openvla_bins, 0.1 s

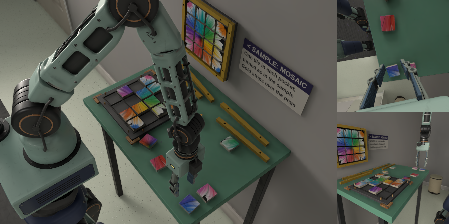R 46 221 1094, 0 65 76, 74 -50 44, 54. Base. Camera 1035, 0 -66 -75

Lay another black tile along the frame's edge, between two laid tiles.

131 136 126 127 128 126 100 128 128 128
